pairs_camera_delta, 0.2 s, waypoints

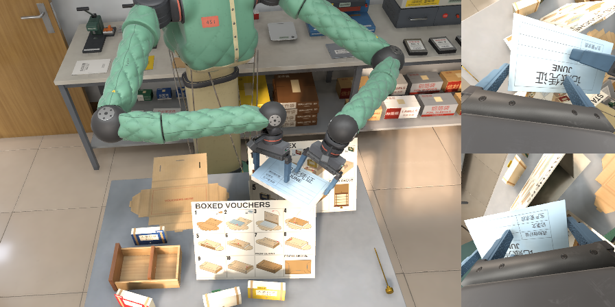R 137 65 1381, 3 88 47, -77 -28 58, 110. L 267 86 1346, -33 77 55, -72 -58 38, 110. Base. Camera 1372, -5 -70 -72

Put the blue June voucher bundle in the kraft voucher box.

R: position x=+2 y=+0 z=-3 rotation rx=-0.5 ry=+0.7 rz=-0.4 | L: position x=-4 y=-2 z=+2 rotation rx=+0.4 ry=+0.4 rz=+1.5 | base forward=-1 left=-4 turn_left=+0.1
